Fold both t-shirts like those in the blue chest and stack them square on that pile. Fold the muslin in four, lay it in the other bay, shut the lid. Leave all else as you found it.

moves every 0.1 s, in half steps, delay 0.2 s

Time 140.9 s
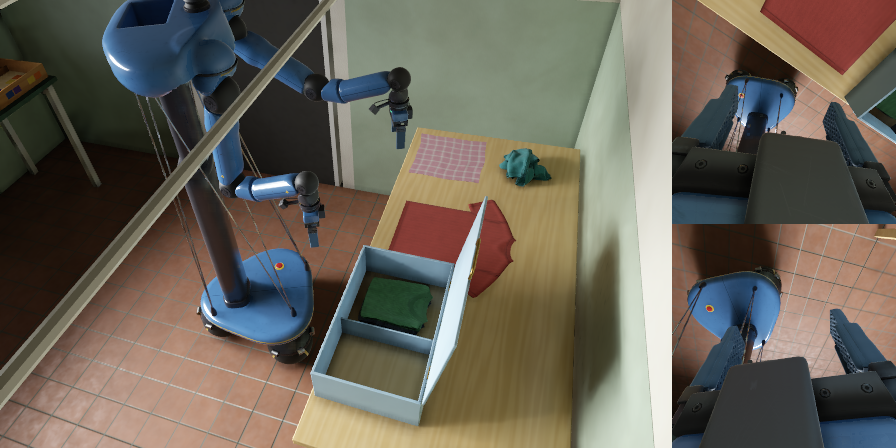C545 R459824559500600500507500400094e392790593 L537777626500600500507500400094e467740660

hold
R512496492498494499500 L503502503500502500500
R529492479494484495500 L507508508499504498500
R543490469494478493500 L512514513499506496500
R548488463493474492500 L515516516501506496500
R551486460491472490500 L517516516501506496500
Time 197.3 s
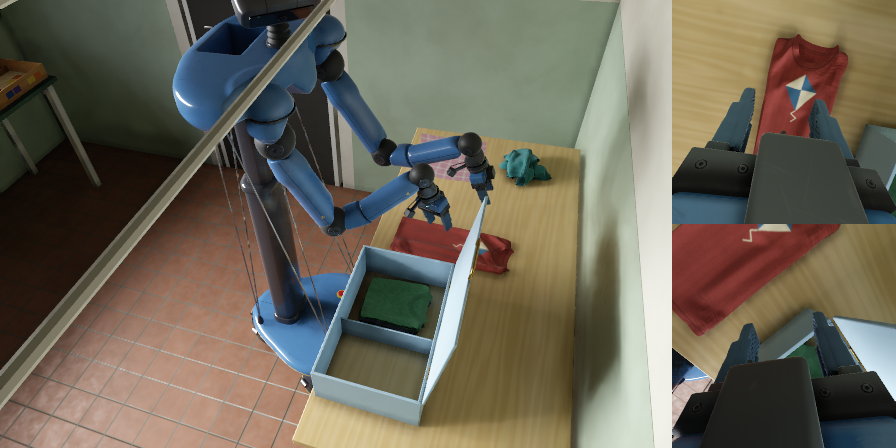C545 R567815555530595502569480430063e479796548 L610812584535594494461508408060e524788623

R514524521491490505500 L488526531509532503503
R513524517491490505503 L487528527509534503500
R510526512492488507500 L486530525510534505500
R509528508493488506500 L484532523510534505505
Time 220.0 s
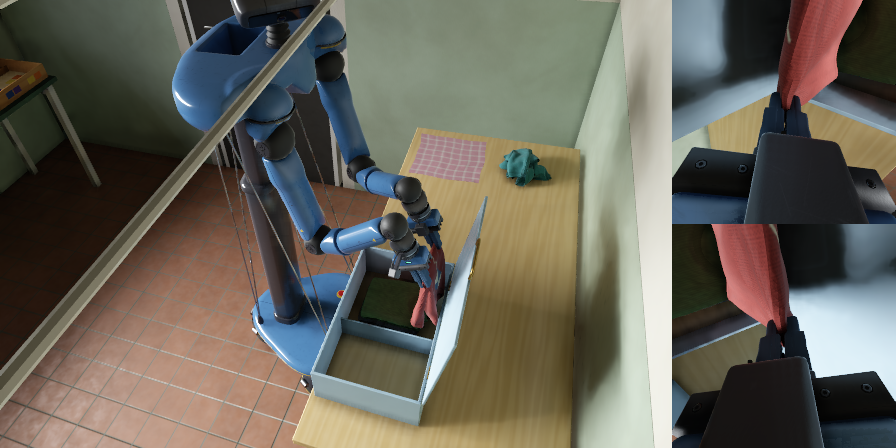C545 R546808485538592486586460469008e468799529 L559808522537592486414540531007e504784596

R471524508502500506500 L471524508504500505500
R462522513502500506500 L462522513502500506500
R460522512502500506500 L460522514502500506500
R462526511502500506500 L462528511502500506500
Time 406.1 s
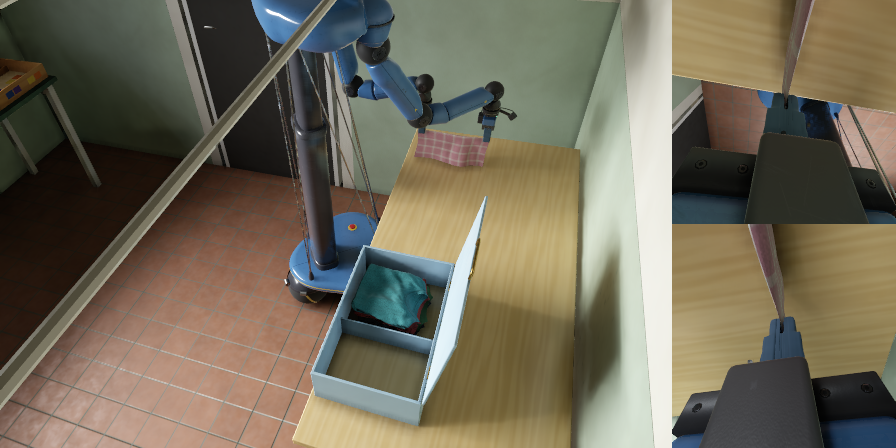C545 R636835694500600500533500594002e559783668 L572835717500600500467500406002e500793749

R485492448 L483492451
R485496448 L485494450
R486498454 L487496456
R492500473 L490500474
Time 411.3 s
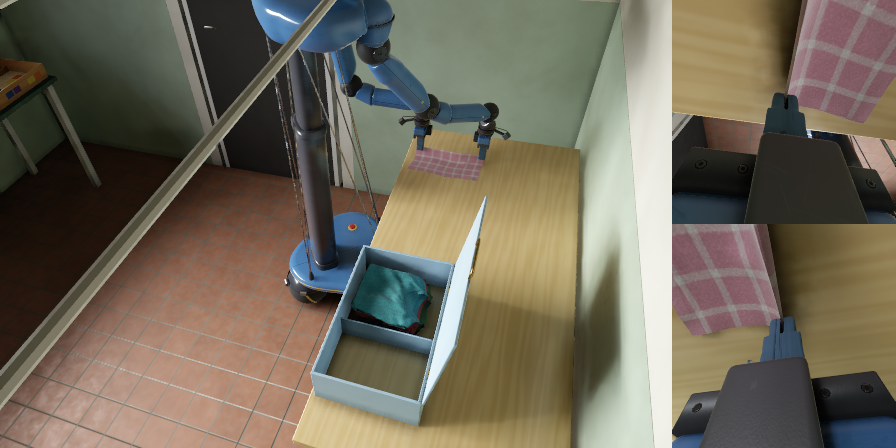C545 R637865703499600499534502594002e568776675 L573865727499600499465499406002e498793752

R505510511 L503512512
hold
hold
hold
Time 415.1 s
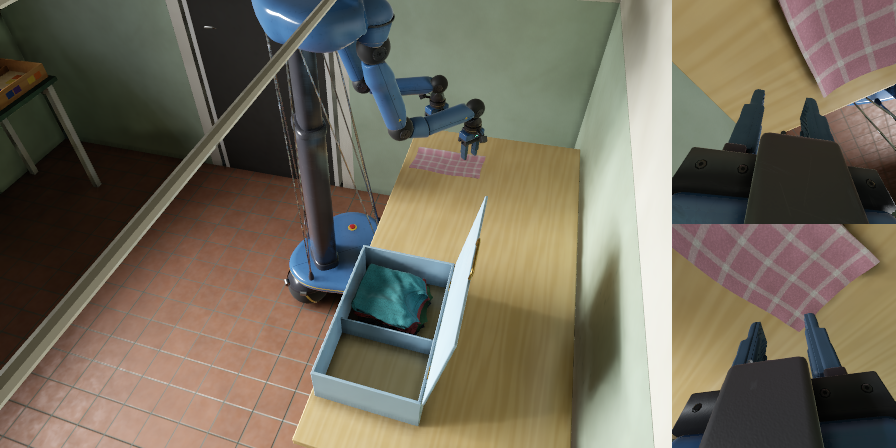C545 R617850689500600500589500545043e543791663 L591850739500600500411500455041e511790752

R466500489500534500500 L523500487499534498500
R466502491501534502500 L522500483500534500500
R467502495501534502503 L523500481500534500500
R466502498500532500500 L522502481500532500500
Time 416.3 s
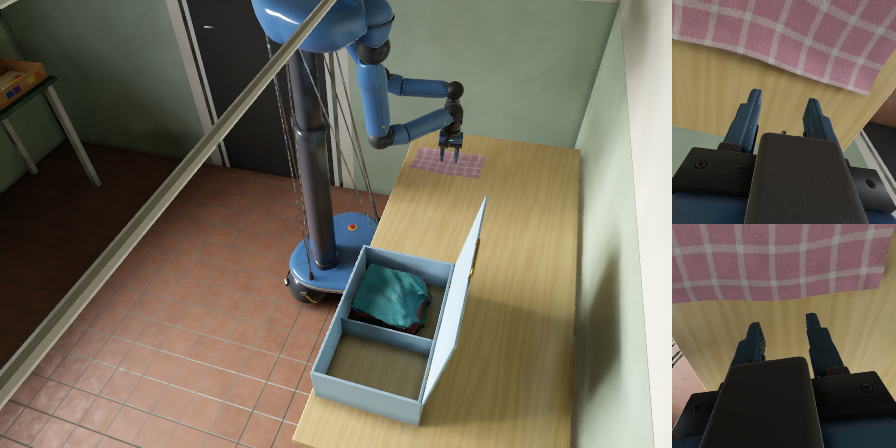C545 R596852686500600500597500474046e523794656 L605851727500600500403500526047e528783746

R492500502 L504500493
hold
hold
R502516506500500500500 L498516494500500500500
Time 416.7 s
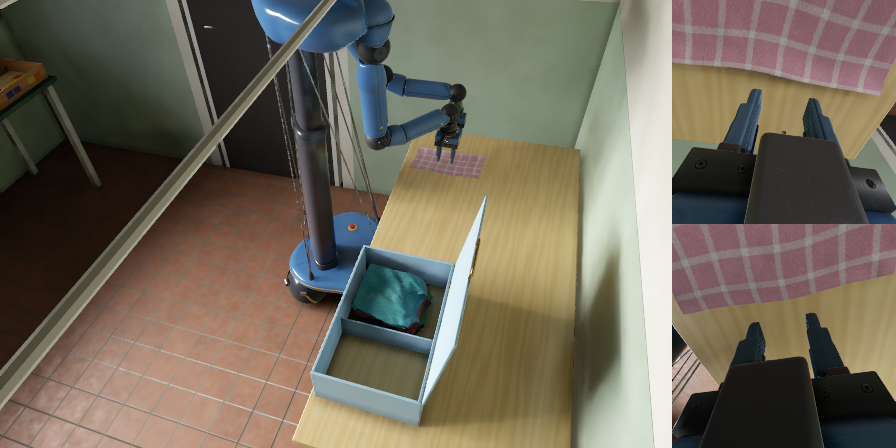C545 R593852687500600500594500465046e520794655 L607852724500600500406500535047e531781744

R503534512500502500503 L498532486500502500500
R503542512500504500500 L499540484500504500500
R503544510500506500500 L500544485500506500503
R502546508 L501548489
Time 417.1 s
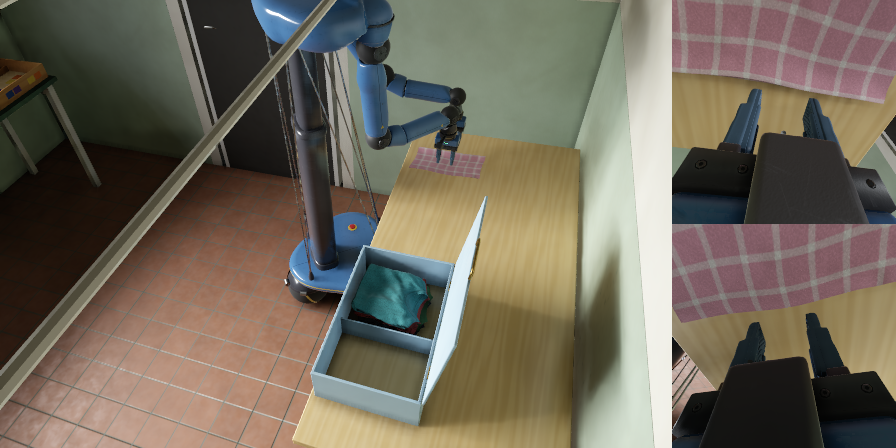C545 R594857689500600500593500464046e521794656 L607857722500600500407500536047e532780743

R502546506500504500500 L500548494499504498500
R501542504 L499542496
R499536502 L499536498
R498522501 L500520500500500500497
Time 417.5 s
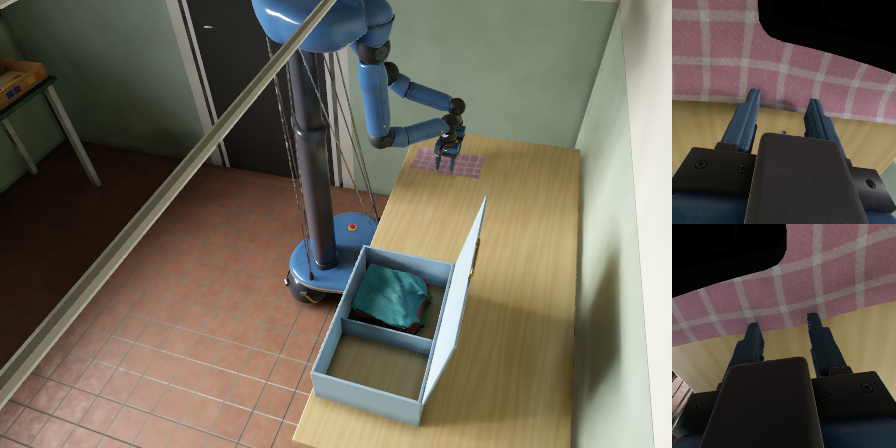C545 R594869690499600500592500461049e524794657 L606869720500600500408500539050e537775741

hold
L498504501500500500496
R499504498500500500492 L498506501500500500492
hold
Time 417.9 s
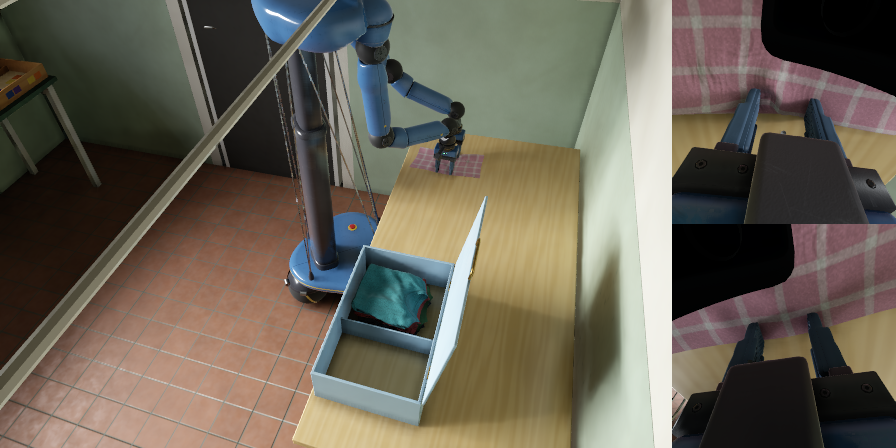C545 R594871691500600500592500461049e524794657 L607871720500600500408500539050e540773740

hold
hold
hold
hold
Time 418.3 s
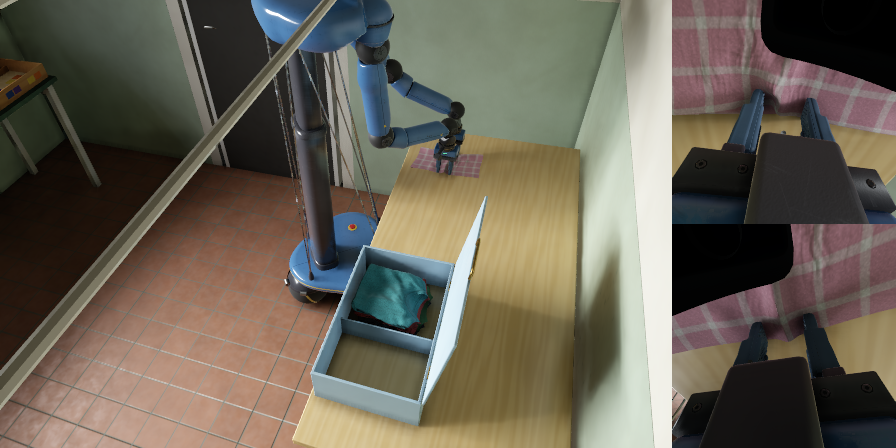C545 R594871691500600500592500461042e524794657 L607871720500600500408500539042e540773740

R499504498500500500494 L499506502500500500493
hold
hold
R499504498498500501500 L498506501500500500504
hold
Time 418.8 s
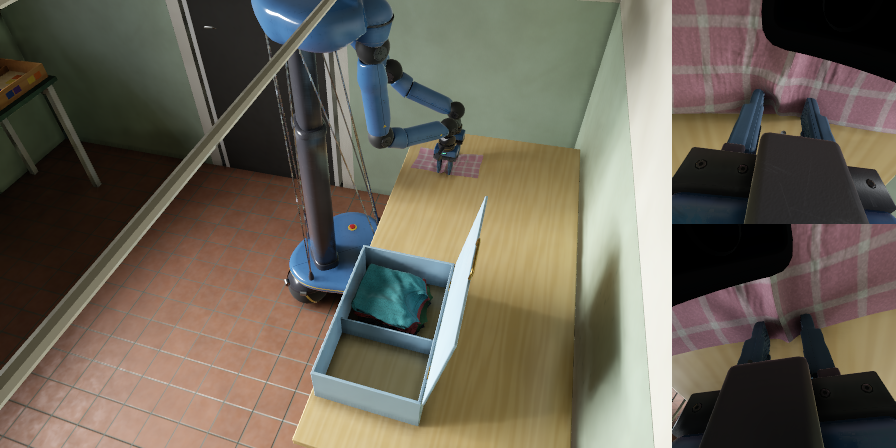C545 R594871691500600501592500461036e524794657 L607871720500600500408500539042e540773740

hold
R499504498500500500494 L498506501500500500494
hold
R499504498498500501500
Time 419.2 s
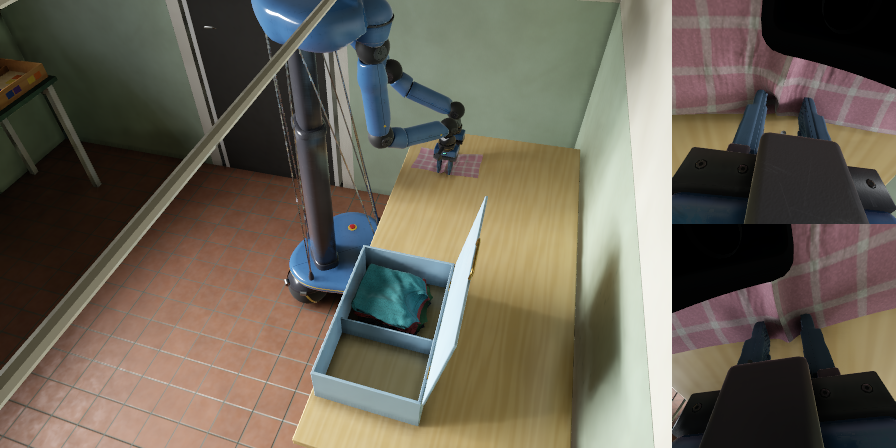C545 R594871691500600501592500461036e524794657 L607871720500600500408500539036e540773740

hold
hold
hold
R501504498500500500493 L501506502501500502493
hold
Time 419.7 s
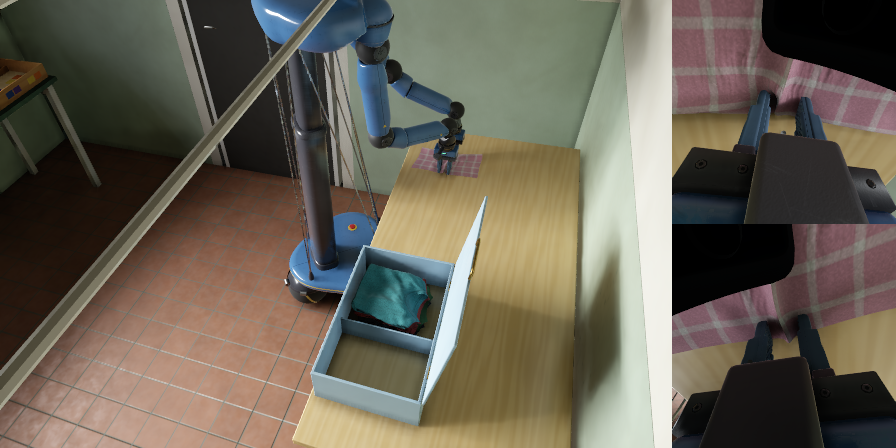C545 R594871691500600500592500461030e524794657 L607871720500600500408500539030e540773740

L498506501500500500500
hold
R500504500498500501494 L499506502500500500494
hold
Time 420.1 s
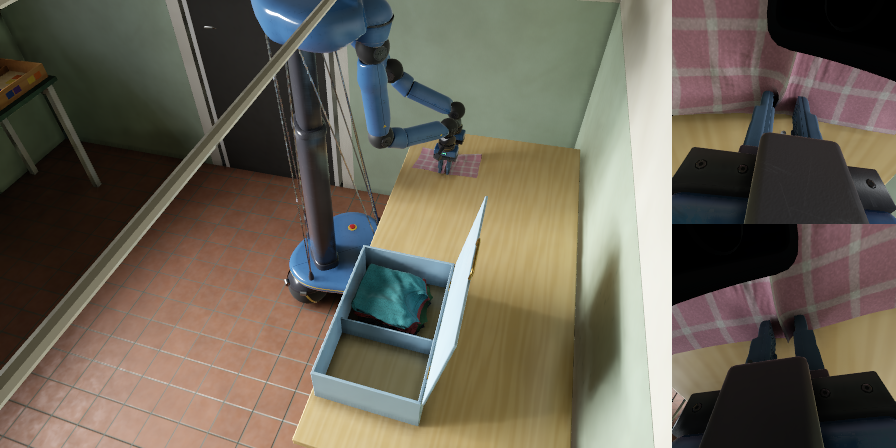C545 R594871691500600501592500461023e524794657 L607871720500600500408500539023e540773740

hold
R499504498500500500494 L498506501500500500493
hold
L498506501
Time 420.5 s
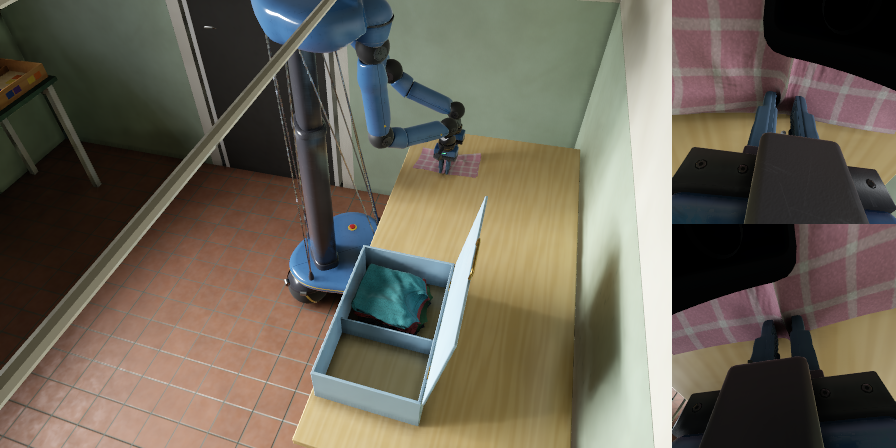C545 R594871691500600500592500461018e524794657 L607871720500600500408500539019e540773740

R501504498498500501496 L498506501500500500495
hold
hold
R500504500500500500495 L499506502501500502495
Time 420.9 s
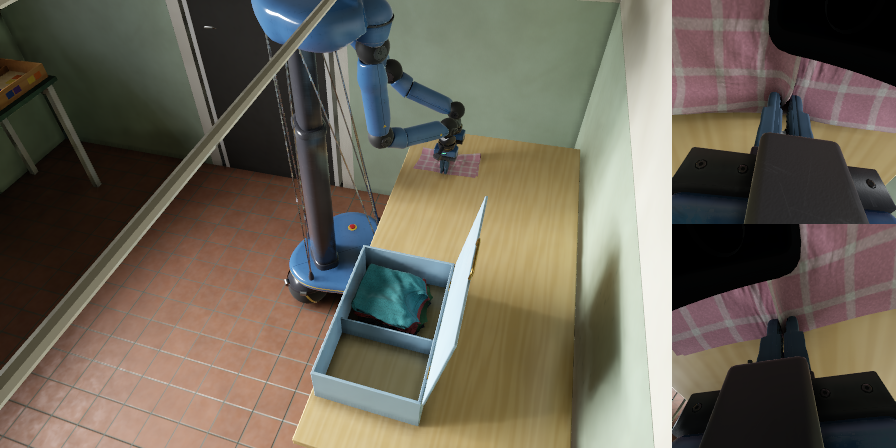C545 R594871691500600500592500461007e524794657 L607871720501600500408500539010e540773740

L498506501501500502495
R499504498
hold
hold
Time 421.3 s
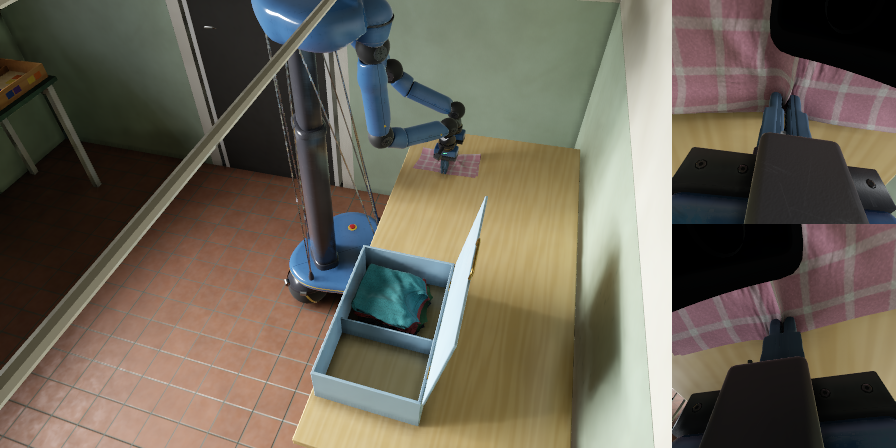C545 R594871691500600500592500461002e524794657 L607871720500600500408500540007e540773740

hold
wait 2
R499484498 L498486501499500498500
R499462498498500499500 L498464501
R498446501497500497500 L498448501497500497500
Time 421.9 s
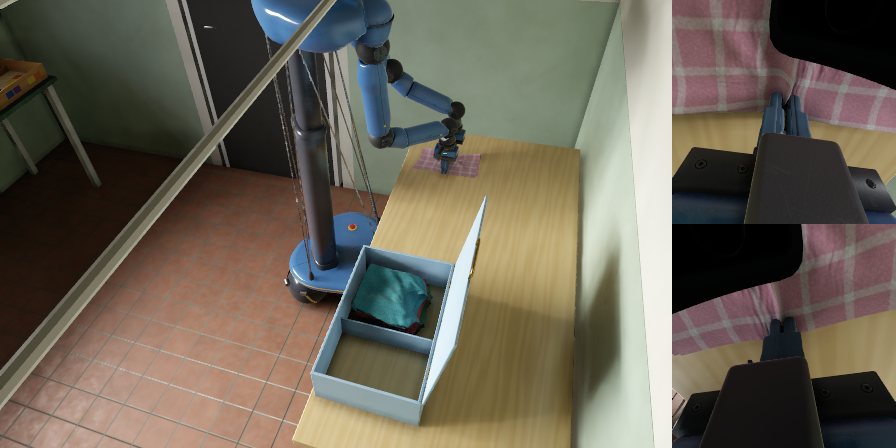C545 R594870690500600500592500461002e523794657 L607869720501600500408500540005e538775740

R498442501498500494500 L498442501496498495500
R500440500498498492500 L499438502498498492500
R502438499495496491500 L501436502497496490490
R506436498494496487500 L501434502495494489500
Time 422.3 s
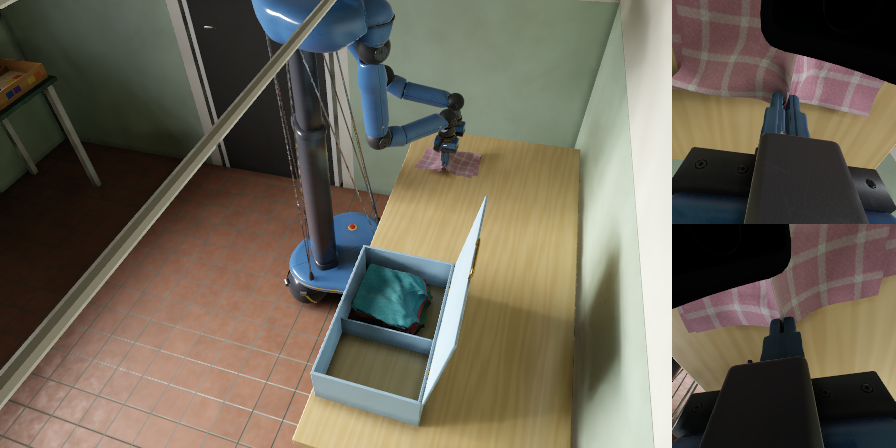C545 R594859691504600499592496461002e521795656 L607859720504600499408504539005e531780742

R508432500494494485500 L501432504494494487500
R507430502494494487500 L502430506495494485500
R507432504496494487500 L502430508495494485500
R512434505495488485500 L503434510496488487500
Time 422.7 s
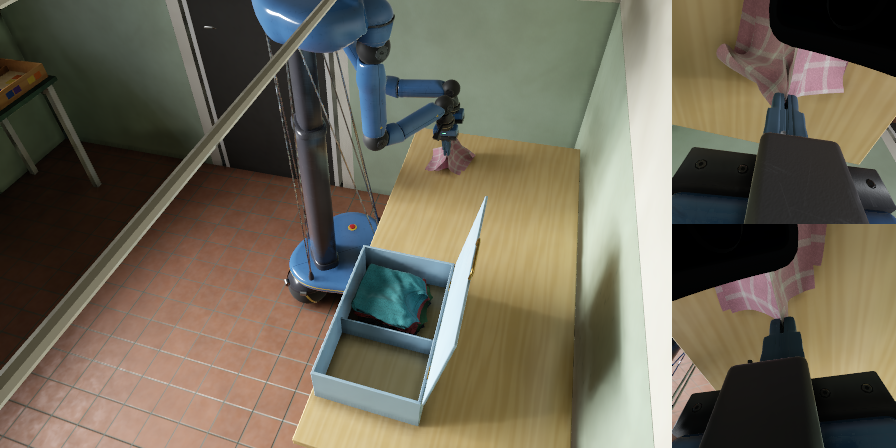C545 R596844691514599495593486465002e518795655 L607844720513599495407514535002e523785745

R516436506495482485500 L503436512496482487500
R524438510498478486500 L505438515498478486500
R533440511498476486500 L508438519498476486500
R538442516498476486500 L508442521498474486500
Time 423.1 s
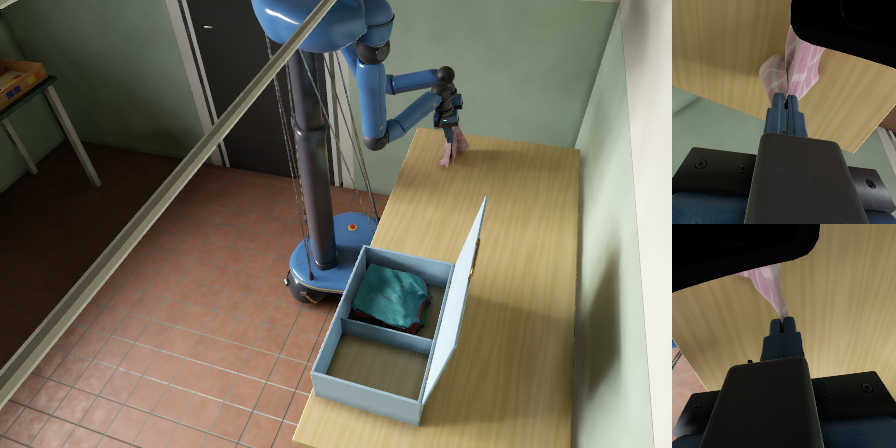C545 R599827692527596495594473478002e519795655 L608827723526596495406527522002e517788747

R539444518497476484500 L509446522500474485500
R541448519497476484500 L509448522500476485500
R541452519498476486500 L508452521498476486500
R537456518499476488500 L508458519499476488500
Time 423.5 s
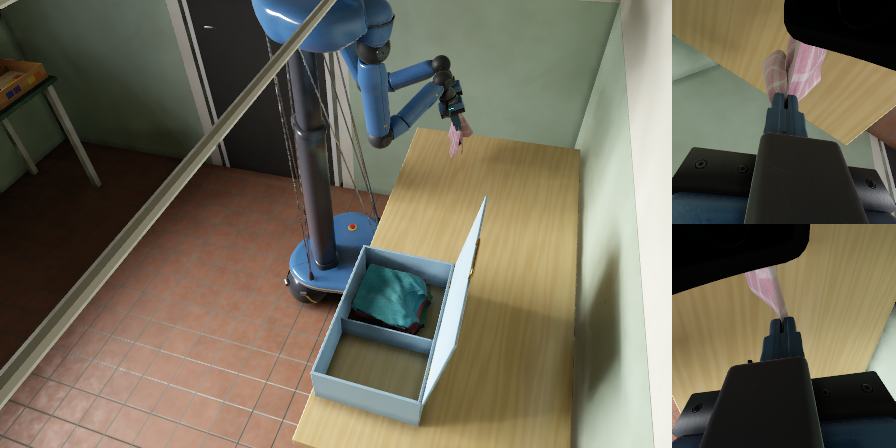C545 R607816695536593499593463494002e523794657 L609816727536593499407536506002e516788748

R535462519501474489500 L507462517501476489500
R535466519502474491500 L508464514502476491500
R533468520502476491500 L508468514502476493500
R533470520502478493500 L508470514502476493500
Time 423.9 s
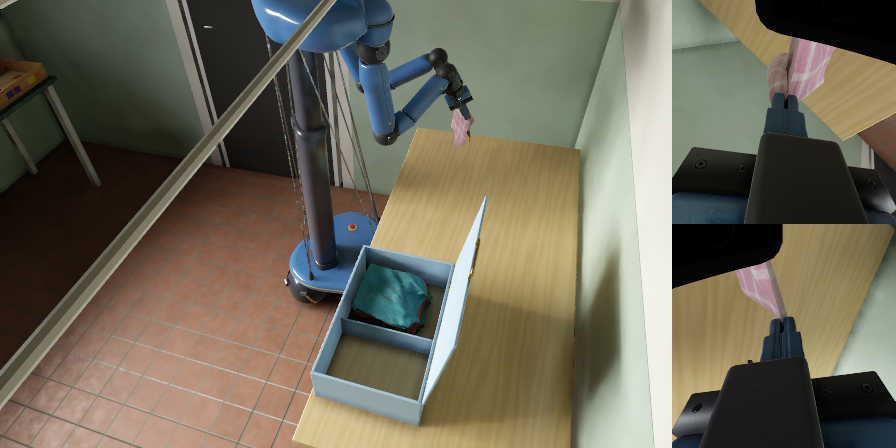C545 R615807700544590506589456512002e528794661 L611807731544590506411544489002e515788748

R530474518502478493500 L508474514502476493500
R528478519502478493500 L508478512502478493500
R528480519502480493500 L507480510502480493500
R528482519502482493500 L505482509503482495500
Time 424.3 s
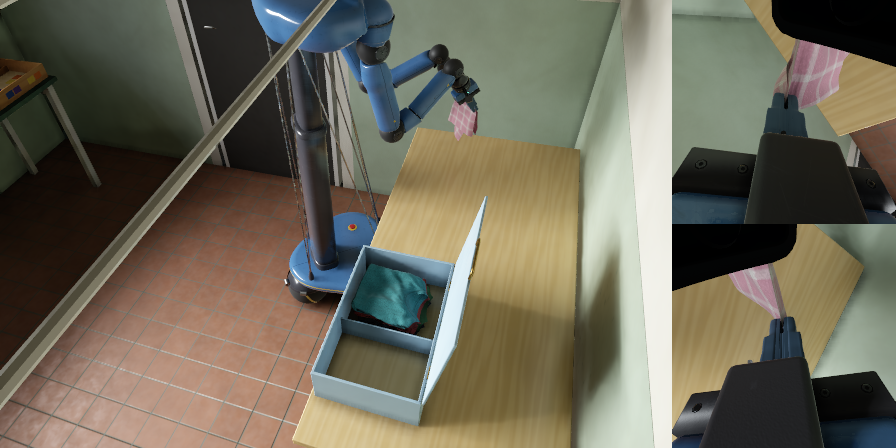C545 R622801704547587516583451526002e534793663 L613801735547587516417549473002e518787746

R525484515500482494500 L505486509503484495500
R515490508 L504492505501490498500
hold
hold
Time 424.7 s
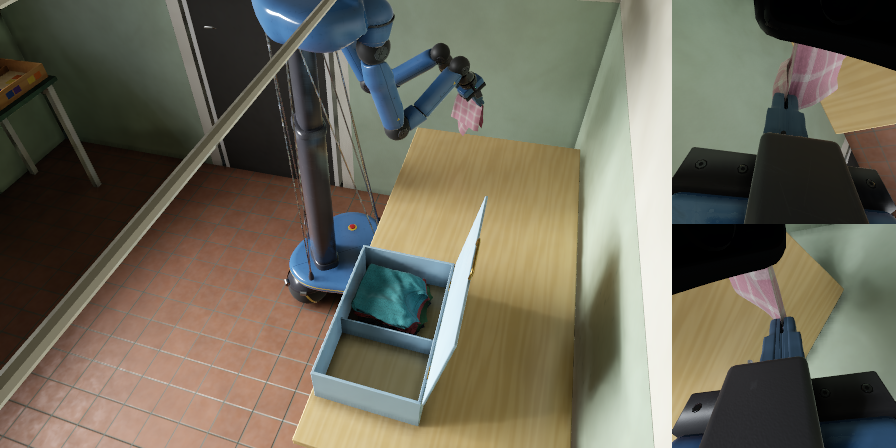C545 R628797708548585523576447537002e540791665 L614797736548585523423553464002e520786745

R498500501
hold
hold
hold
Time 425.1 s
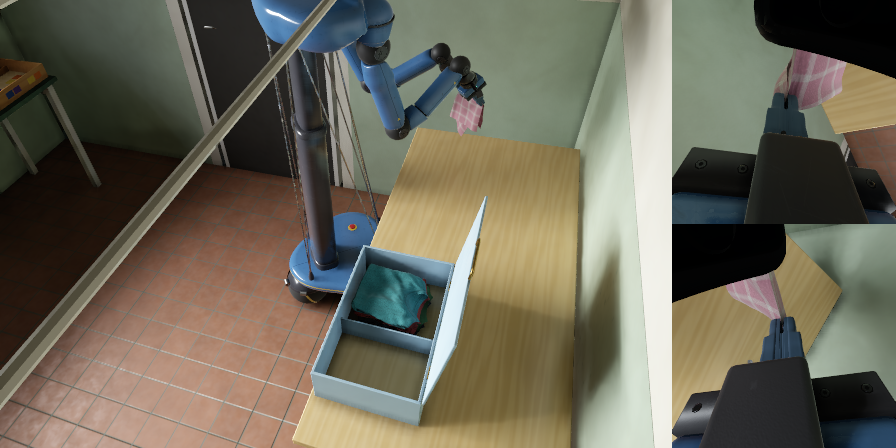C545 R628797708548585523576447537002e540791665 L614797736547585523423553464002e520786745

hold
hold
hold
hold
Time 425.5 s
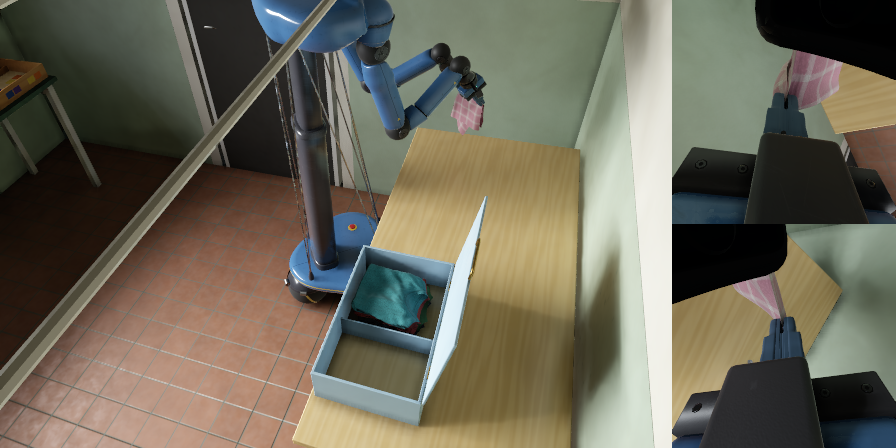C545 R628797708548585523576447537002e540791665 L614797736547585523423553464002e520786745

hold
hold
hold
hold
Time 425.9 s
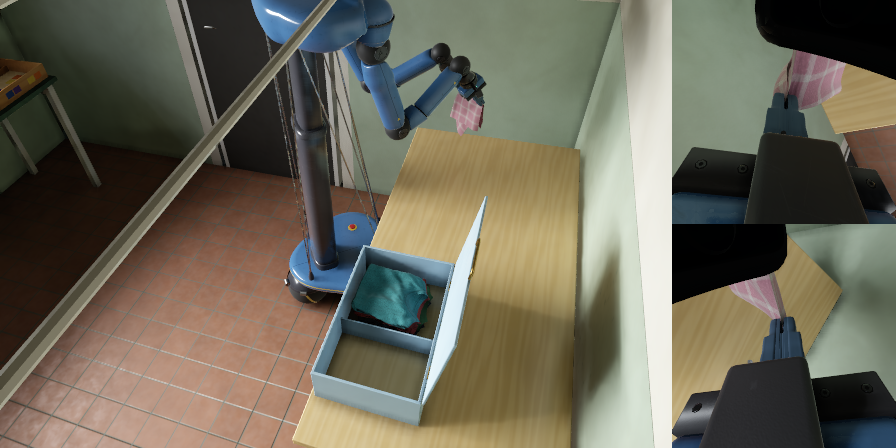C545 R628797708548585523576447537002e540791665 L614797736547585523423553464002e520786745

hold
hold
hold
hold
hold
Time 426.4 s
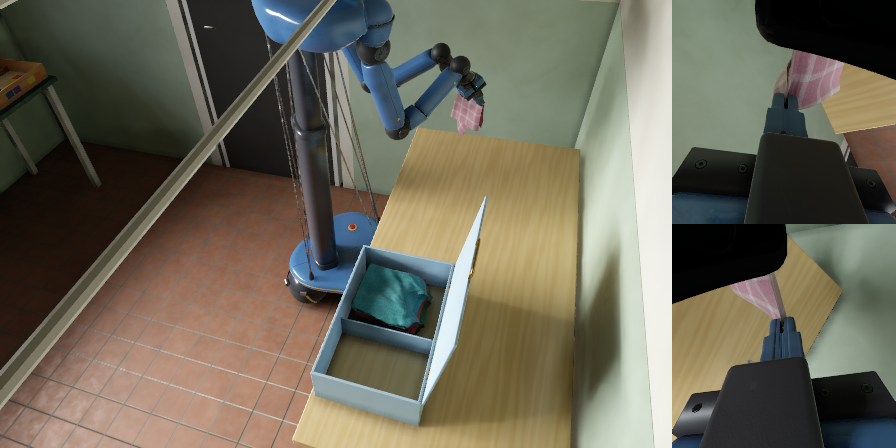C545 R628797708548585523576447537002e540791665 L614797736547585523423553464002e520786745

R485502490502502499500 L485502492499502498500
R467504480502506499500 L470506482499506498500
R457506475499508498500 L462508478501510498500
R457508475499510498500 L462510476501510498500
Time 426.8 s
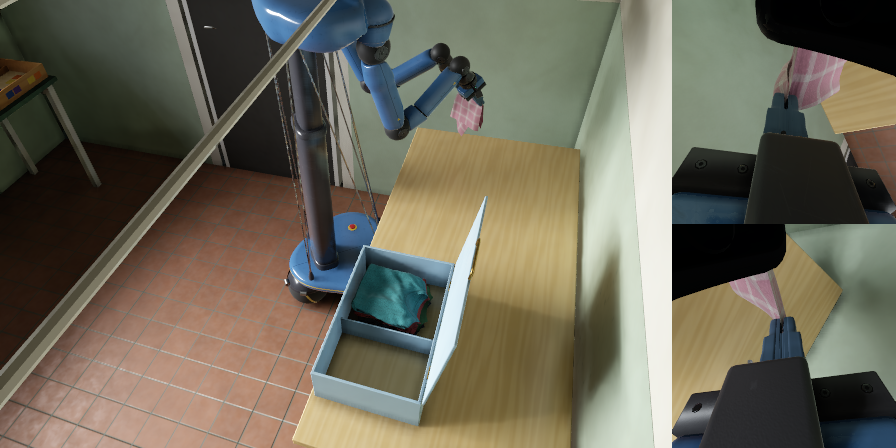C545 R627798707548585523577447536002e539792664 L613798736548585523423553464002e519787745

R457510475499510498500 L462512476500510500500
R457512475500510500500 L462516476500512500500
R457514475500510500500 L464518475499512498500
R455516474501510498500 L463518473501512498500
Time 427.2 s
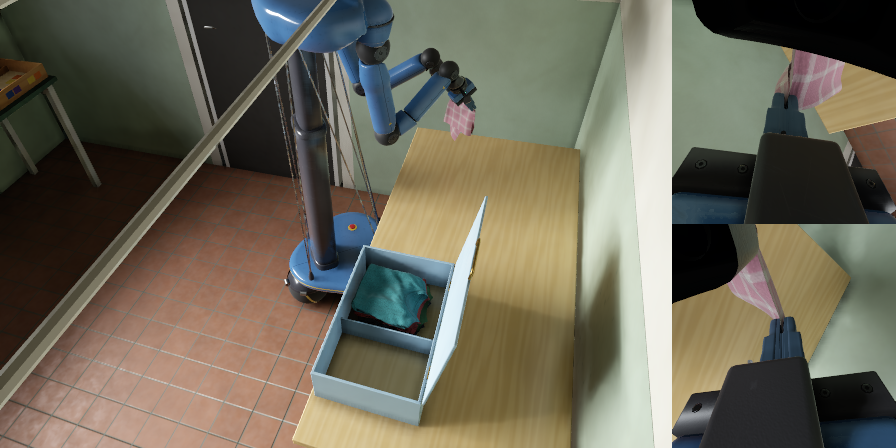C545 R618799701551584519578446530002e528794660 L605800731551584519422554470002e511790746

R452518472501510498500 L460520472502512499500
R452520470499510498500 L459522473500512500500
R452520470499512498500 L458524471499514498500
R450522471502512499500 L459528468500514500500
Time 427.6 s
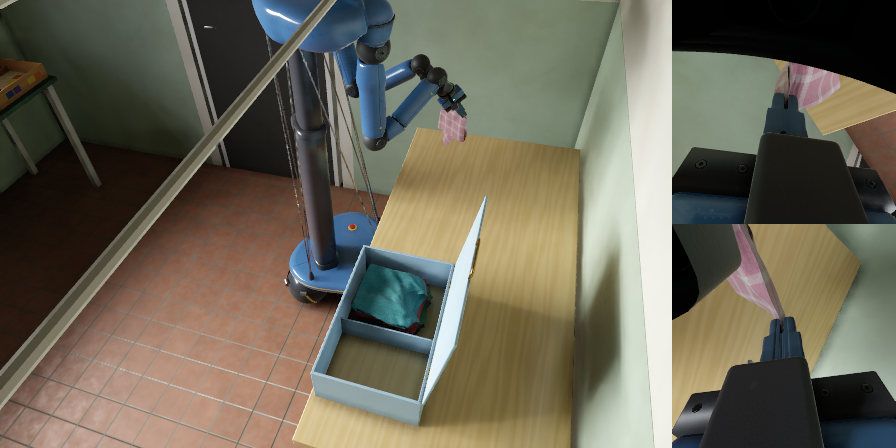C545 R608803696553583516580445524002e516795654 L597804725553583515420555478002e502792748

R445526468500512500500 L456534465501514502500
R442528465501514502500 L456536463499516502500
R440532466501514502500 L461538468498516501500
R442536465499514502500 L470542476499514502500
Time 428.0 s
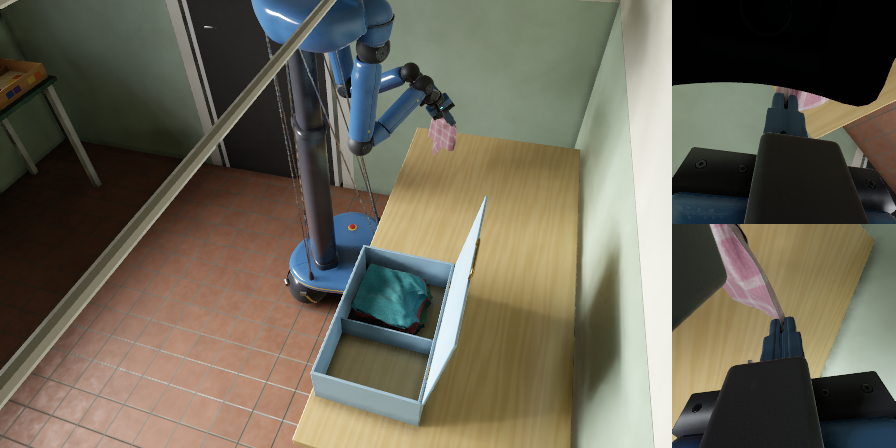C545 R596808689555583511581444516002e502793645 L587811718554583510418555487002e493794751

R454538472499514502500 L485544486499510504500
R471540479501514502500 L505542494500506506500
R493544490499508504500 L521544502500504508500
R512546499498502509500 L535544504498502509500
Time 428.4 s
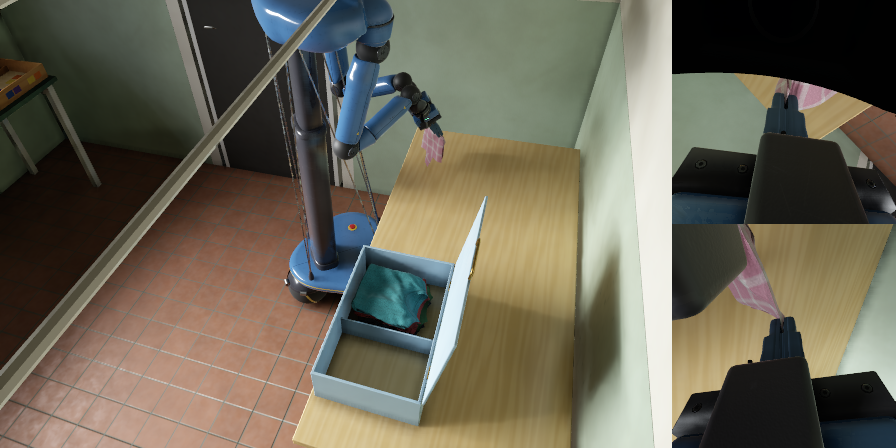C545 R584816682554584505583445508002e489788634 L581820712554584504416554495002e487794754

R530546502499502511500 L545546503498500509500
R542548502501502510500 L550546506500498508500
R553548503500500508500 L554544505501498510500
R557548502498500509500 L554544505500500508500
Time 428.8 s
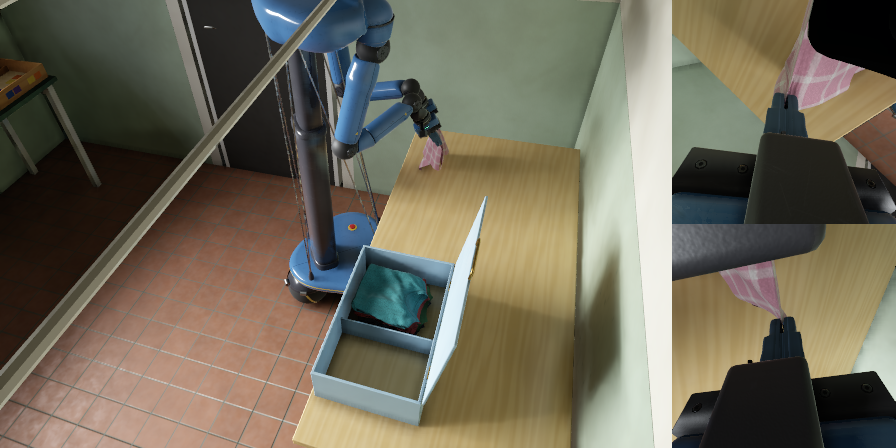C545 R586826681550587502586450504002e490788637 L587830712548588502412548496002e492794752

R557548502499500511500 L552544506500500508500
R555548503499500511500 L547542505500500506500
R551546502500500506500 L543540504499500504500
R545544503499500504500 L538540503501500502500
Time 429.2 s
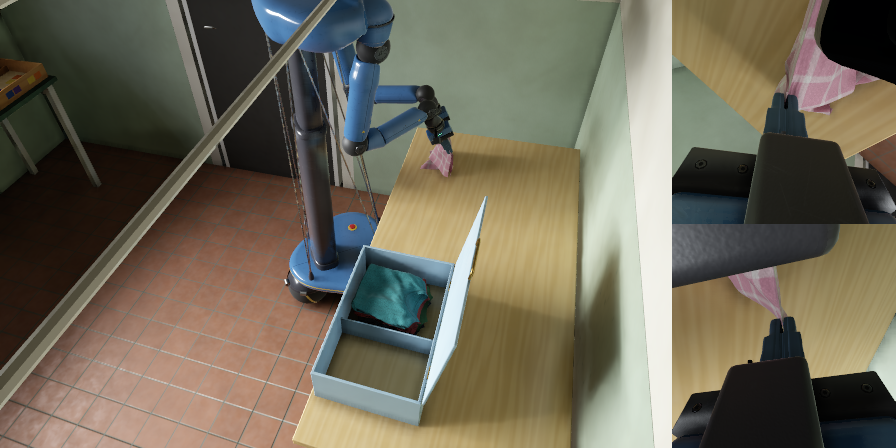C545 R598837681543590502590457504002e500792646 L599840713542591502409542495002e503792747

R540542503 L538538501
R540540501 L536536502501500502500
R540540501501500502500 L536536502
R538538503 L534536502
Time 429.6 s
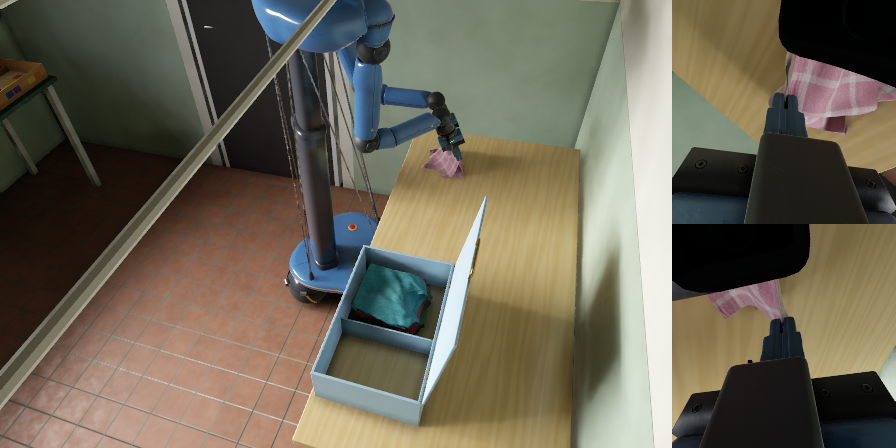C545 R609849682540592502592460504002e512794652 L609850714540592502408540496002e514788744

R537536504 L532534503
R534536502 L532532503501500502500
R534534501501500502500 L532530501
R532532501 L530530502
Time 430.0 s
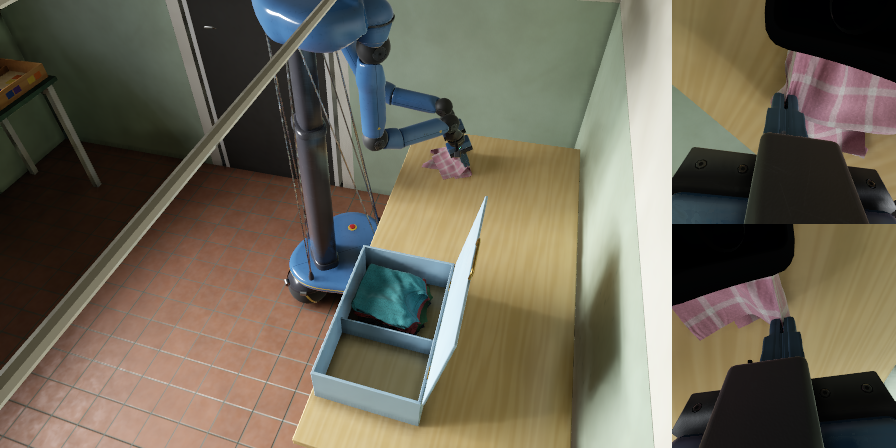C545 R617856682539592502592461504002e519795655 L616858714539592502408539496002e520785742

R532532501 L528528502498500501500
R528528502 L525524501
R515516502 L515514502
hold
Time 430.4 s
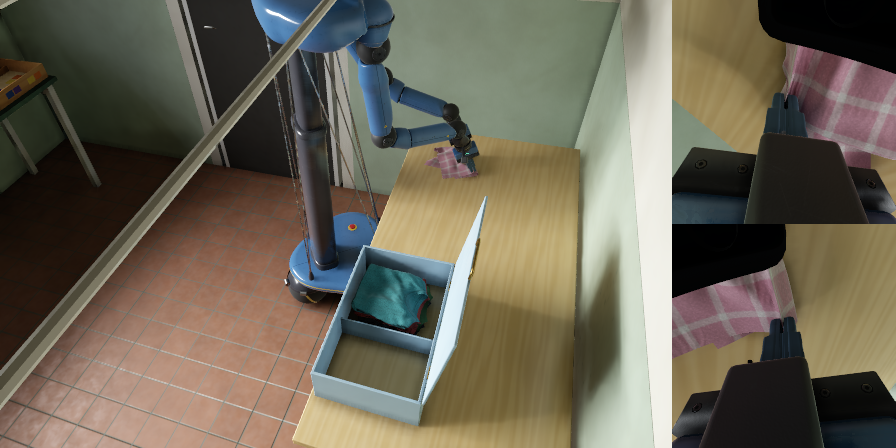C545 R625865683538593502592462504002e529794658 L623865715538593502408538495002e534777738

L498500501
hold
hold
L500500500501500502500
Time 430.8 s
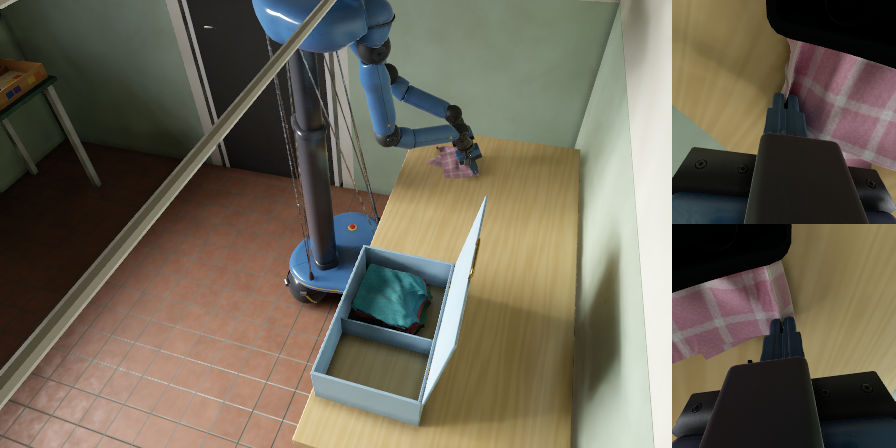C545 R626866683538593502592462504002e530794658 L625866715538593502408538495002e535776738

R502500499501500502510 L500500500501500502510
R502498499501500502507 L502498499500500500507
R504496501500500500512 L504496501500500500512
R504494501 L504494501
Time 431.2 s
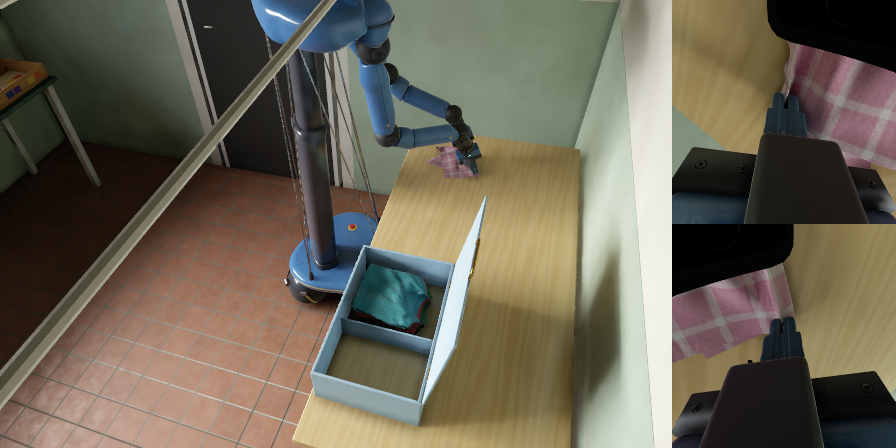C545 R626866683538593502593462504002e530794658 L624866715537593502407537495002e535776738

R504494501500500500514 L504492501500500500519
R506494500 L506494500
R506494500500500500507 L506494500500500500520
R504496501 L504494501
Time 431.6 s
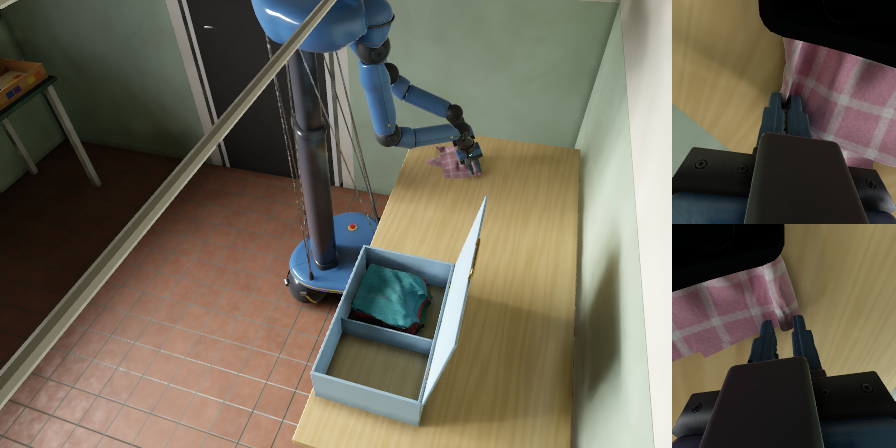C545 R627865683537593502593462504021e531794658 L625865715537593502407537495008e536776738

R504496501 L504496501
L502498499
R498494501 L499494498500500500503
R491476498499500502500 L492474500501500502500
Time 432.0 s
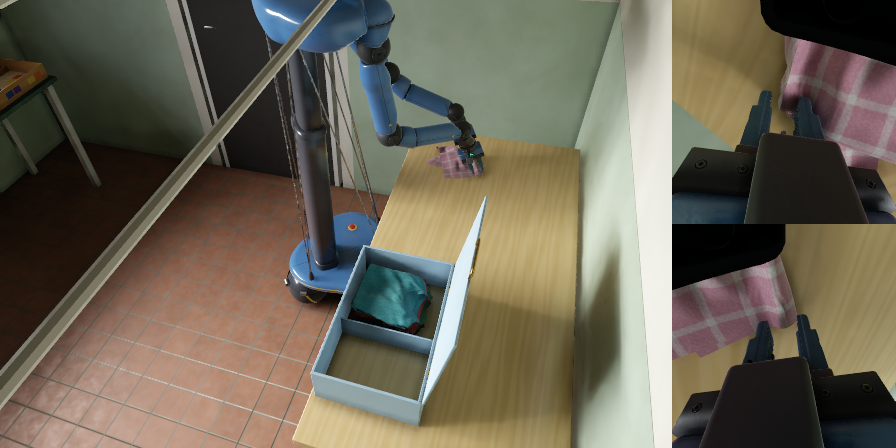C545 R628865683537593502593462504028e532793659 L627865715537593502407537495028e537775738

R487458498499500504506 L482452503501500504503
R480450497499500504500 L472446504499500504500
R472450496499500504507 L464450506498500507500
R462456497500500508500 L458456512498498513500
